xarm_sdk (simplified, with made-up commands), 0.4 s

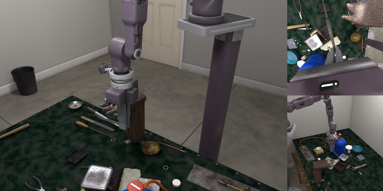R 486 79 235, 1 0 -100, -84 -54 -1, 7. Camera 737 655 708, -42 -75 -50, -87 50 -1
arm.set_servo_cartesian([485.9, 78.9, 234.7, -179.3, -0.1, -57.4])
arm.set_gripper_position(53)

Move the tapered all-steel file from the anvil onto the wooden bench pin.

arm.set_servo_cartesian([425.5, 13.2, 260.7, -179.9, 0.0, -69.8])
arm.set_gripper_position(1)
